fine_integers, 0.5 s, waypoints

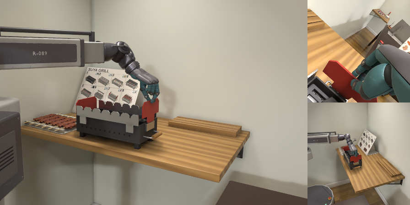R 467 -487 197, 4 -10 -99, -24 -97 9, 0, tips 16 41 122, 23 57 122, 7 54 122, -8 29 64, -17 31 56. Base. Camera -700 -584 427, 98 7 -20, 8 -100 3
46691,-48749,19724,30236,-3578,826,0,1579,4134,12153,2338,5748,12183,725,5439,12231,-779,2900,6394,-1695,3092,5628,0,0,0

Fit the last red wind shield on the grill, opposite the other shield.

46936,-48085,19494,30241,-3583,824,0,1586,5349,11645,2290,5456,12106,589,4592,11788,-805,2928,6233,-1639,3089,5706,1,-4,0
